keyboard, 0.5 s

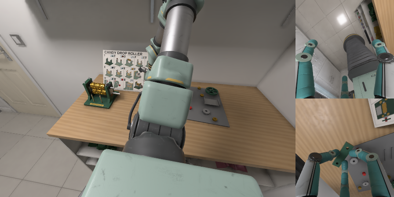R 30 437 547, -3 100 2, 90 1 43, 27, tips 0 -24 146, 19 10 145, -16 9 144. L -424 149 -22, 0 100 0, 18 0 98, 142, tips 0 82 147, 71 -41 147, -71 -41 147. Base. Head -80 42. Camera 581, 0 67 74, 100 0 0

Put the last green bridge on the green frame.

R> a106 r23 w29 e13 j1 x15
